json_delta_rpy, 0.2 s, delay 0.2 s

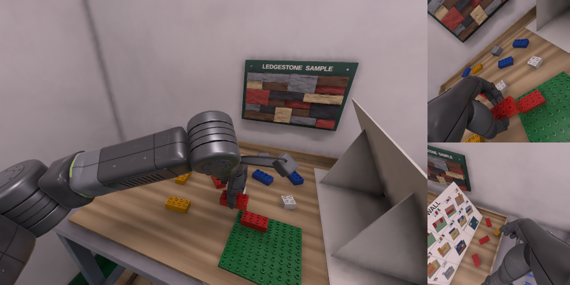R 360 -586 396, -2 46 -89, 91 -36 -21, 96, tips 15 -12 123, 21 106 124, 4 106 125, -13 107 122, -28 104 102. L 500 -33 105, 0 0 -100, -95 30 0, 27, tips 15 -25 124, 23 -67 125, 6 -67 125, -10 -43 56, -22 -42 51. Base. Camera 175 0 427, 88 4 -48, 4 -100 -1

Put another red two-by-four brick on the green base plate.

{"right": {"position": {"x": 0.4, "y": -0.2, "z": -0.2}}, "left": {"position": {"x": -2.4, "y": -11.8, "z": -2.0}, "grip": 0.13}}
